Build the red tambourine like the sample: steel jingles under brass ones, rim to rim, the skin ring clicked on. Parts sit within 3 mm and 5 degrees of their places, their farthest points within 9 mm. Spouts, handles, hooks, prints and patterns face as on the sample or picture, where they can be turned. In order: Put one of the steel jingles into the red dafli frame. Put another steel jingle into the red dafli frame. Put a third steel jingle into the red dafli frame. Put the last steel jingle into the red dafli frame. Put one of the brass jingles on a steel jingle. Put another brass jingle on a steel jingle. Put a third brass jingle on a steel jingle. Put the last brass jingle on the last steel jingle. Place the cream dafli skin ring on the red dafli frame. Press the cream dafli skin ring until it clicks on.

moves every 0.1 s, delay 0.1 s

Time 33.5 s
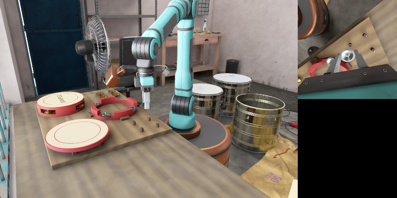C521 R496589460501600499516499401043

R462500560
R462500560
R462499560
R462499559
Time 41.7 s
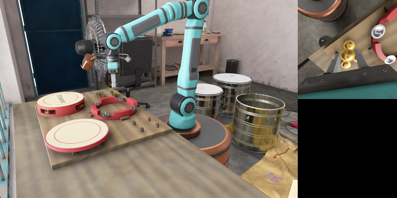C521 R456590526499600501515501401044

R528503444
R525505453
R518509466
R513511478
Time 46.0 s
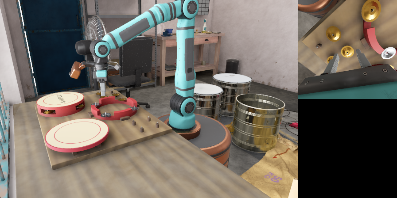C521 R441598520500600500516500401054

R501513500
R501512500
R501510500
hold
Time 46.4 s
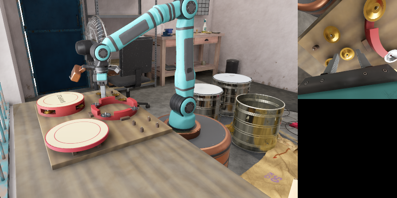C521 R441602520500600500516500401054

hold
hold
R500499501500500500486
hold
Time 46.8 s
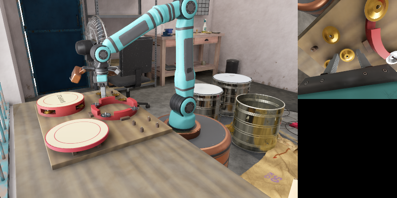C521 R441604520500600500516500401054

hold
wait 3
R501493500
R501486500
R501472498
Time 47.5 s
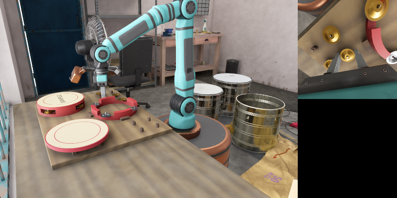C521 R441604520500600500516500401043

R502462494
R506462478
R510469460
R514482444
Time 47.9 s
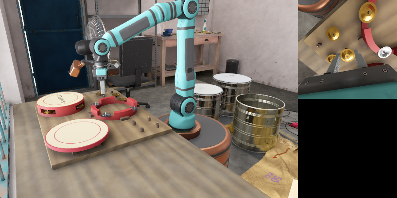C521 R441594518500600500516500401043

R515491436
R516497433
R516499433
R516500432
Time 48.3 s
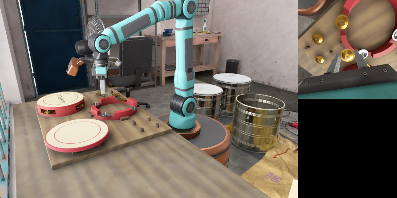C521 R445589500500600501516501401043

R516500433
R516500433
R515499436
R514502442
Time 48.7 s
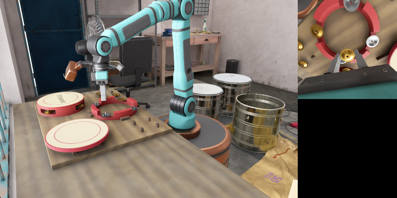C521 R451590476500600501516501401043

R512504451
R509508465
R506510478499501500500
R503509489
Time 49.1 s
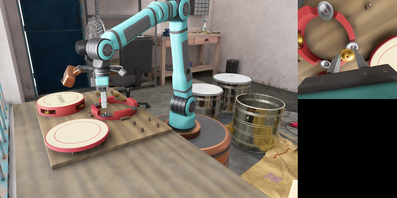C521 R454592460500600501516501401043

R501506496
R501504499
hold
hold
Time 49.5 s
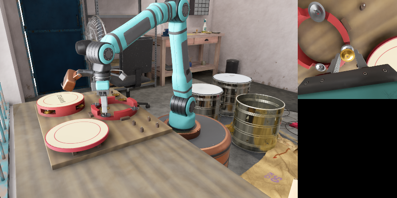C521 R455594458500600500515500401043

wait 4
R499498502
hold
hold
hold
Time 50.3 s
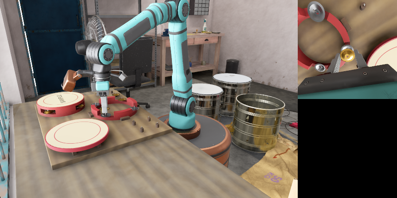C521 R455594458500600500515500401043

hold
R501501502
R502504502
R502508502
R502511502
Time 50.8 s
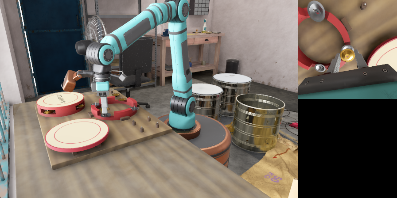C521 R455595458500600500515500401043

R501513502
R501513502
R501511501
R500508501500500500512
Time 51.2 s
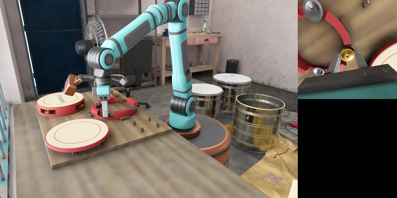C521 R455599459500600500515500401043

hold
R500502501
hold
hold
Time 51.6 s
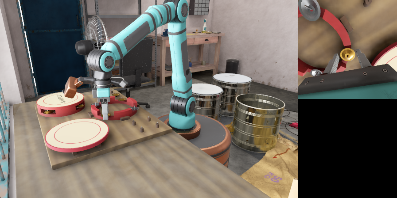C521 R455601458500600500515500401055

hold
R501492501
R500484502499499500500
R498471508499495500500
R495464517499491500500
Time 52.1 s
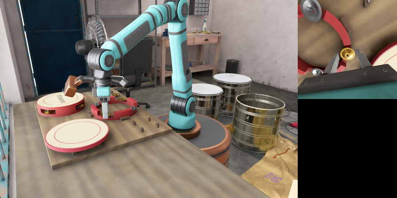C521 R455598459500600500517500401055

R490468534500487500500
R485478550500484500500
R482489563500483500500
R480496568500482500500
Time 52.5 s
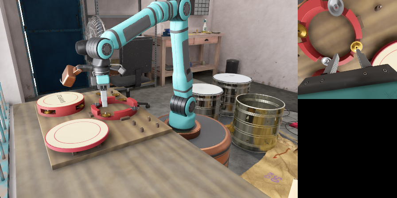C521 R451590472500600500532499405055

R480499570500482500500
R479501570500482500500
R480501570500482500500
R480500569500482501500
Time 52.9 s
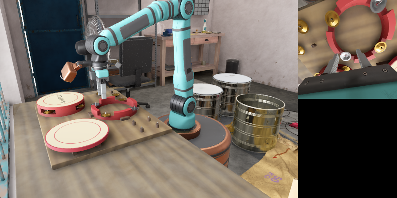C521 R445590491501600499548499412055

R480500569501482501500
R480501569501482501500
R480501568501483500500
R480502566501483500500
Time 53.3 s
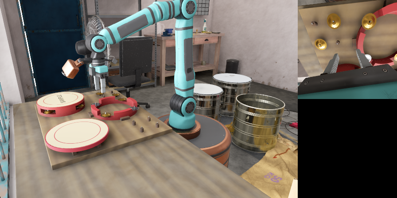C521 R439591513500600499565499424055

R483506559500485500500
R486511550500486501500
R490515534500489501500
R494517520501492501500
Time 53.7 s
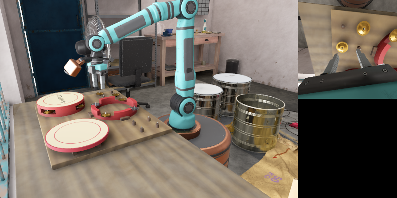C521 R432594532500600499578499437055

R498514509
R500509503501498500500
R501504500
R501502500
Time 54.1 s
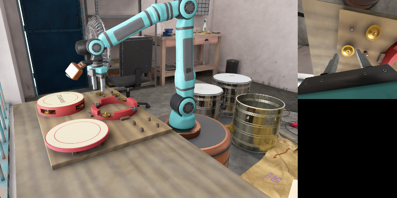C521 R432598534500600500580499440055

hold
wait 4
R501499499
R502499499
hold
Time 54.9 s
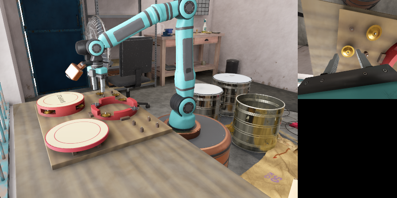C521 R432598534500600500580499440055

hold
hold
R501502500
R502505501
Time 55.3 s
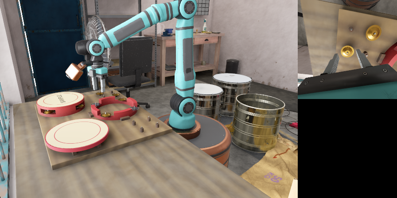C521 R432598534500600500580499440055

R502510501
R502512501
R501512500
R500509500
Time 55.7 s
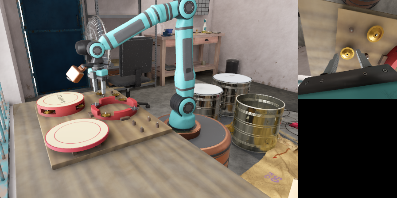C521 R432601534501600500580499440055

R501505500
R501502500
hold
R501499500500500501486
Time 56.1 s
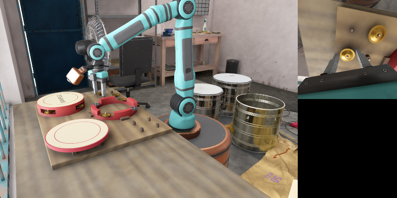C521 R432604534500600500580499440055

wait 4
R501499500500500500496
hold
hold
hold
R501493500
R501484499
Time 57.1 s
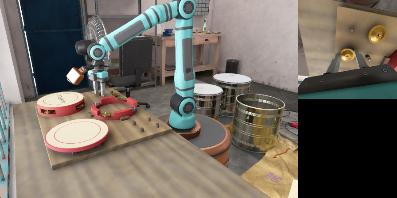C521 R432604534500600500580500440044

R501469496
R502459489
R503461471
R506472452
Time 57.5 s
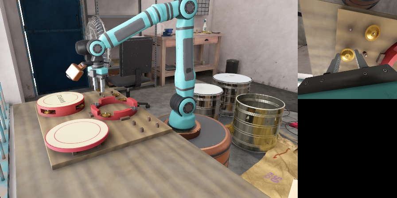C521 R432596533500600500580500440044

R507486436500501499500
R508494428
R509498427
R509500428
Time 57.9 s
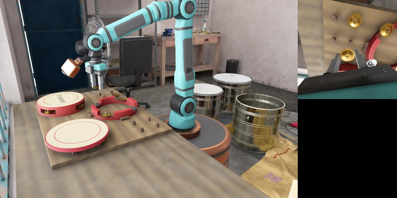C521 R434590513500600501580500440044

R508502435
R507505444
R505508459
R504511473
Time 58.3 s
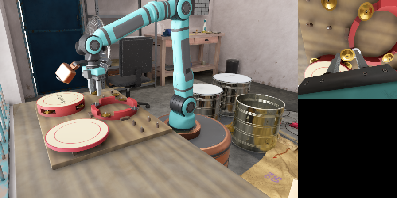C521 R436590494500600501580500440044

R502510486
R501508494
R500504499500500500500
hold
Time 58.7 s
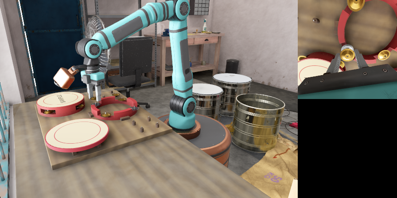C521 R437594487500600500580500440044

R500500501
hold
hold
hold
R502502502
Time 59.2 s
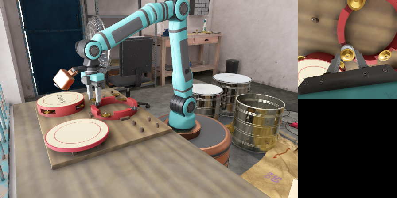C521 R437595487500600500580500440044

R502506502
R502511502
R502514502
R501514501
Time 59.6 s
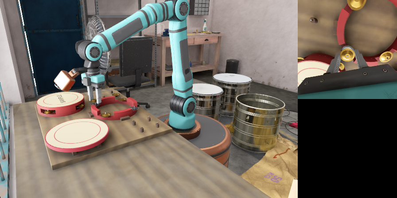C521 R438598487500600500580500440044

R501512501500500500511
hold
hold
R501500501
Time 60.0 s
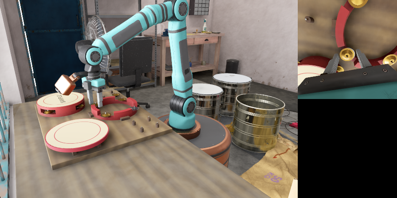C521 R438601488500600500580500440055

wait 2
R500493501
R501486502
R504473508
R508465517
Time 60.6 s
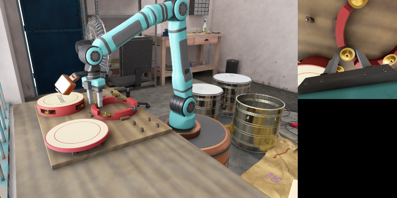C521 R438599488501600500580500440055

R515469534
R521480549
R526492560
R528498565
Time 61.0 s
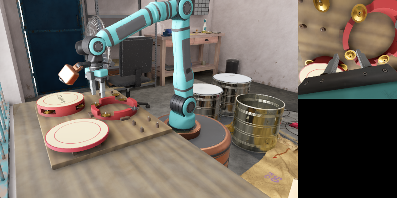C521 R441591496500600500580500440055

R528501565
R528502564
R525506557
R521511547
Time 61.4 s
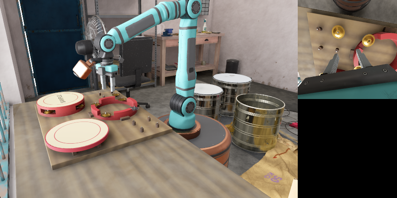C521 R450591516500600500580500439055

R514516532
R508518519
R504514509500499501500
R502509504
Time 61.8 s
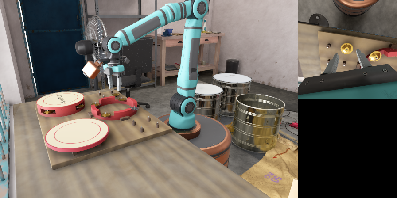C521 R455595529500600500580500440055

R501504501
hold
R501501500
hold
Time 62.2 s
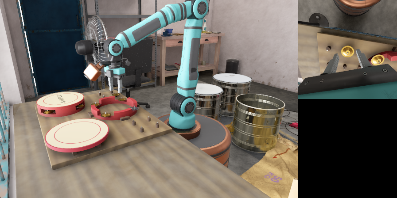C521 R455598529500600500580500440055

hold
hold
R501502500500501500500
R501506500
R501510500
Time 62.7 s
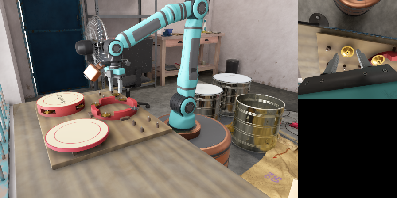C521 R456598529500600500580500440055

R501513500
R501512500
R501509500500500500500
R501505501
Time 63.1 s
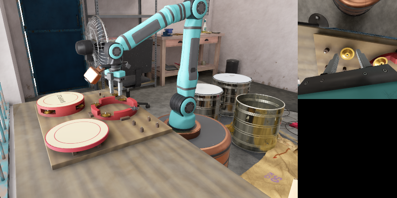C521 R456602529500600500580500439055

hold
hold
R501499500500500500485
hold
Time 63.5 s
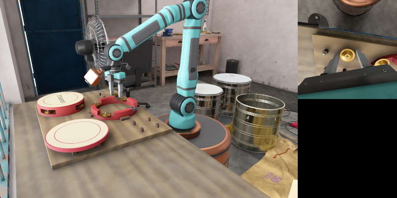C521 R456603529500600500580500439055

hold
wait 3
R500494501
R501487500
R501474499
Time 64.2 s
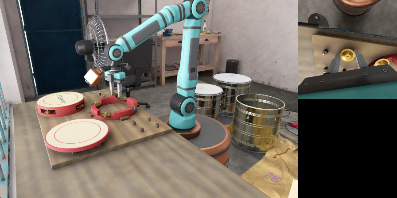C521 R456603529500600500580500439044

R503464495
R510462482
R519469466
R526481452
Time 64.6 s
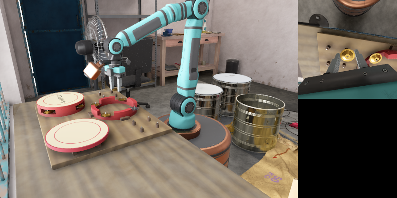C521 R456594528500600500580500439044

R530491444
R532496442
R532499441
R532500441
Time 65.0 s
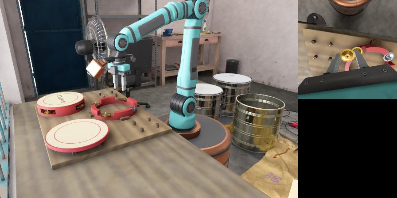C521 R465589512500600501580501439044

R532500441
R532500442
R531501444
R527503450
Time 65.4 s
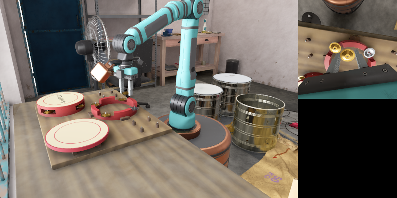C521 R476590491500600501580501440044

R523505457
R517508469
R511511480
R506510490
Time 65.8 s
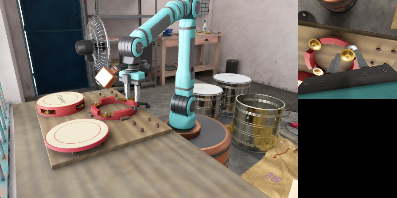C521 R483592477500600501580501440044

R502507497
R501503500
R501501501
hold
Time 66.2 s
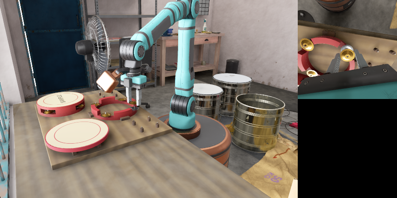C521 R484594476500600500580500439044

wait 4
R500499502
hold
hold
hold
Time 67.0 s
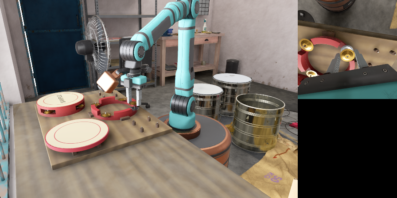C521 R484594476500600500580500439044

hold
R501502502
R501506503
R501511503
R501514502
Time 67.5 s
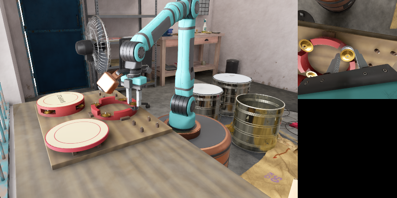C521 R484596476500600500580500439044

R501514501
R501512501500499500510
R500508501
hold
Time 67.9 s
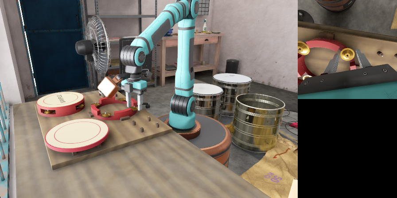C521 R484600476500600500580500440054

hold
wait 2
R501493501
R501485501500500501500
R499474500501498505500
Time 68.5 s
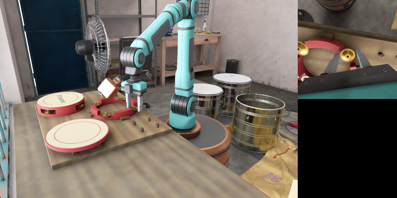C521 R484600476500600500580500440054

R497467499502495510540
R495464493504492515540
R493465485504491518540
R491471477505490520500
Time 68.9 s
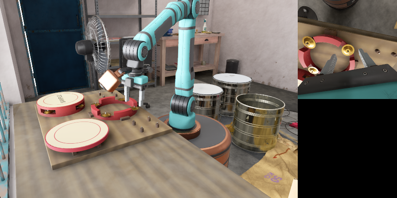C521 R483591475489599503583510445090

R489476470505489521500
R488483466505489522500
R488486463505489522500
R488490462505489522500
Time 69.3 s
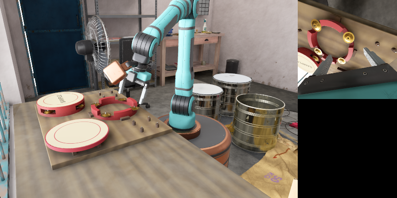C521 R480584467469595505584529454098

R488491461505489521500
R488491461505489521500
R489492461505489521500
R489491461505489522500
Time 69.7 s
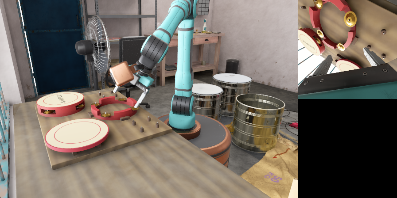C521 R476581455447585506579551467098

R489491461505489522500
R489490461505489522500
R489491461505489521500
R490491461505489521500
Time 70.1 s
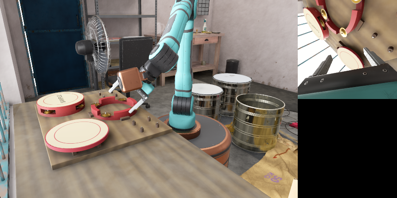C521 R473579442428570503568570479098

R490491460505489522500
R490491460505489522500
R490493460505489522500
R491497461505489521500
